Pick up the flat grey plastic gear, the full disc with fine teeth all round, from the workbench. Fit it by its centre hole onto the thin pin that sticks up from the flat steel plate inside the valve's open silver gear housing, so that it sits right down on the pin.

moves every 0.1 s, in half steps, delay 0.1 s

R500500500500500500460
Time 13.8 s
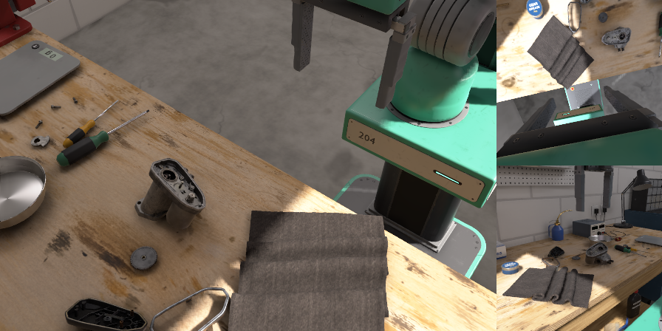C549 R524601371500600500423500564110e586542439

R490504498500498500460
R477512493500496500460
R452524486500492500500
R427538479500488500460
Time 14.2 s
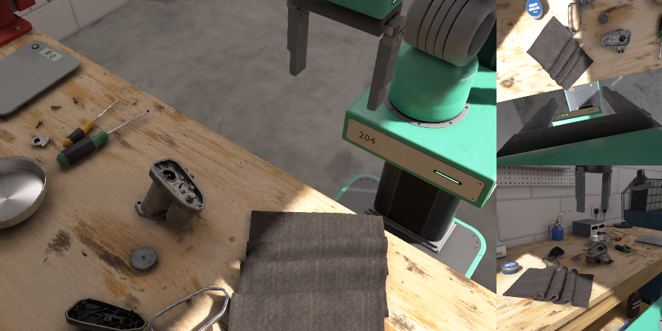C549 R519603370500600500421500561094e584542436

R409548474500484500466
R403556473500480500500
R403560473500478502500
R403560473500476502500
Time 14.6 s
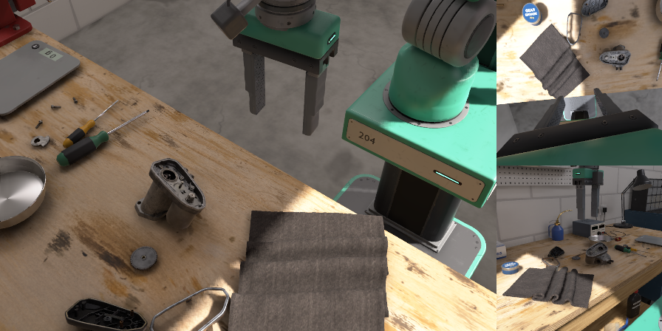C549 R501614365501600500414501551060e571542425

R404562471500476502500
R404564471498474502500
R407566473498474502500
R409568474499474504500
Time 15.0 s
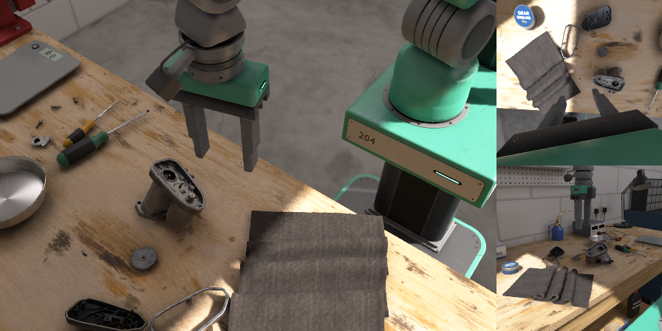C549 R482626359501600500406501535060e555548414

R409572474499474504500
R411572474500476502500
R415574477500478502500
R419580476500480502500
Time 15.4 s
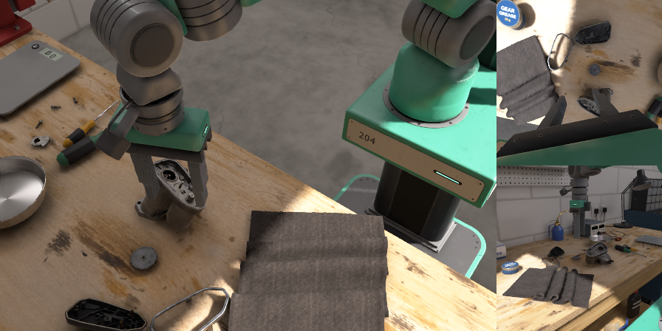C549 R464641355501600501402501519060e540558405

R431580478498482502500
R442576482498486502500
R462560488499490504500
R481544492499496504500
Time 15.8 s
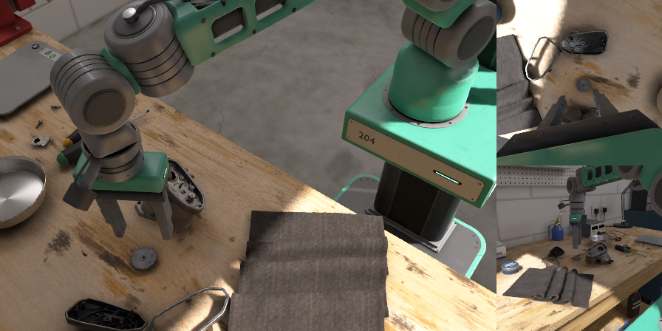C549 R452656351501600500400501509060e529569400

R493526496
hold
hold
hold
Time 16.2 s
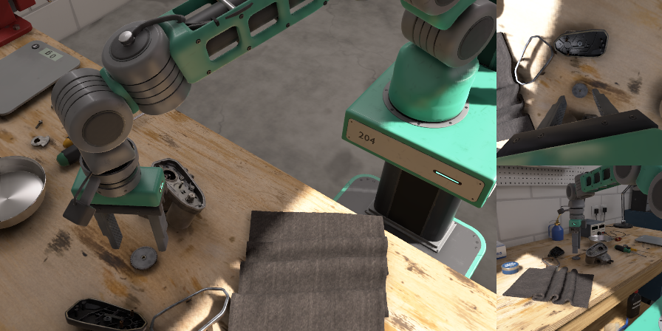C549 R451659351500600500400500508060e528571399

hold
R500502500500500500490
R498514500
R496526499
R496538499
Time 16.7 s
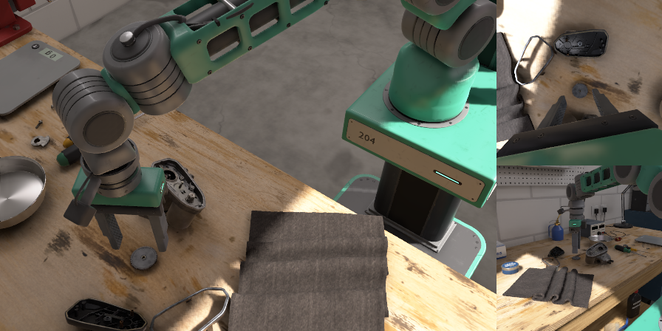C549 R451661351500600500400500508053e528572399

R498540498
R500534500
R500524500
hold
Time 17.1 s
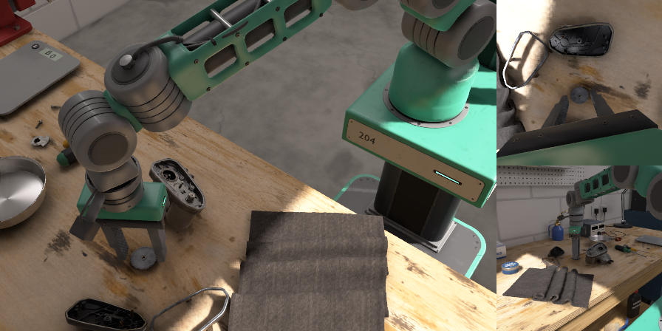C549 R451668350500600500400500508050e526574398

R500504500
hold
hold
hold
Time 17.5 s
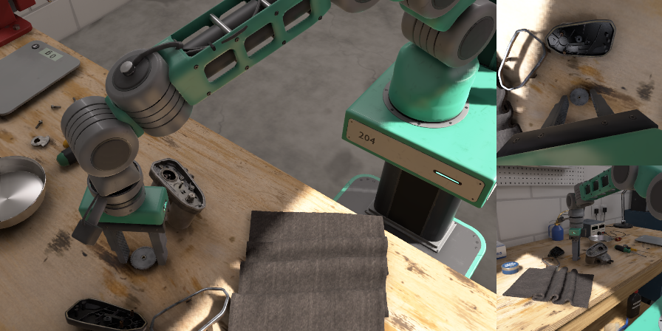C549 R451669351500600500400500508050e526574398

R500498500500500500482
hold
hold
hold
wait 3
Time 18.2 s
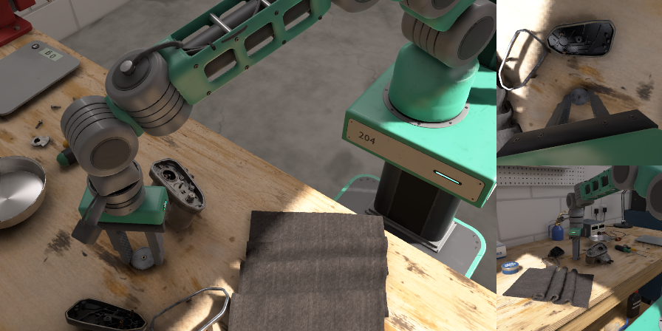C549 R451669351500600500400500508040e526574398

hold
R500498500
R500484500500500500490
R502464502500498502500
R506434509498492512500
R515416519498486522500
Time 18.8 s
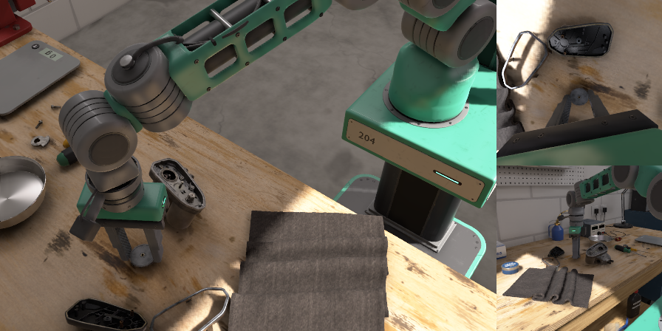C549 R451665351499600500400499507040e529570400

R524412531498482530500
R531424541498480532500
R539438551498478532500
R544452556498478532500
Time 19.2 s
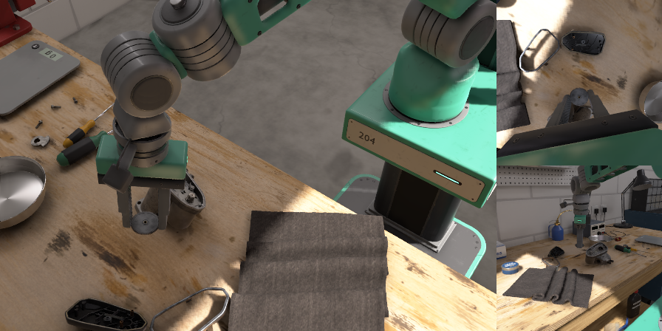C549 R456648357478597495403478495040e549553410

R549470561498480530500
R551484563498482528500
R544504558497486524500
R533520547498488518500
